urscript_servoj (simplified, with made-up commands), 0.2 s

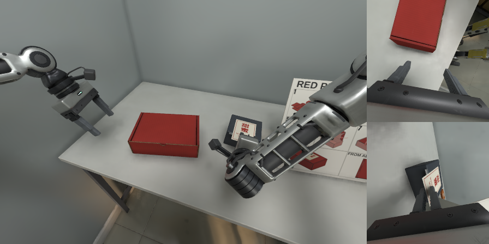R joints 101 17 -145 127 24 -98 61, 445 -186 77, 85 -32 -42, 40 -15 91, 11. L joints 104 65 -110 94 119 -73 -69, 449 285 145, -1 -42 -91, -100 2 0, 84. Torso joints 367. Base. Head 3 43. Camera 122 4 465, 73 4 -69, 5 -100 0
right: servoj([1.7666, 0.2982, -2.5257, 2.2079, 0.4265, -1.7143, 1.0719])
right: rq_move(229)
left: servoj([1.8213, 1.1403, -1.9238, 1.6374, 2.0771, -1.2692, -1.2106])
left: rq_move(61)
set_torso([0.367])
set_base([0.000, 0.000, 0.0000])
set_head([0.0490, 0.7575])

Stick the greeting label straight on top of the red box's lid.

right: servoj([1.7605, 0.3249, -2.5035, 2.2144, 0.4128, -1.7225, 1.0410])
right: rq_move(255)
left: servoj([1.8199, 1.1362, -1.9237, 1.6326, 2.0786, -1.2697, -1.2114])
set_base([0.000, 0.000, 0.0004])
